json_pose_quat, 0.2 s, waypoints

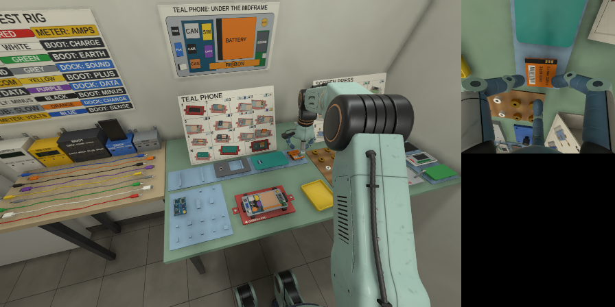R 527 -255 843, -8 -10 -99, 91 -42 -3, 47, tips 0 -32 137, 27 16 135, -27 15 134. Base. Head -14 46. Camera 63 190 1396, 68 -17 -72, -25 -97 0
{"arm": {"position": [0.527, -0.255, 0.843], "rotation": [0.019, 0.841, 0.537, -0.059], "gripper": 0.047, "thumb": [0.000, -0.032, 0.137], "index": [0.027, 0.016, 0.135], "middle": [-0.027, 0.015, 0.134]}, "base": [0.000, 0.000, 0.000], "head": [-0.248, 0.798]}

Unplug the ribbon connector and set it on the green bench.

{"arm": {"position": [0.505, -0.232, 0.850], "rotation": [0.017, 0.832, 0.552, -0.055], "gripper": 0.033, "thumb": [0.000, -0.028, 0.133], "index": [0.019, 0.011, 0.133], "middle": [-0.019, 0.011, 0.132]}}
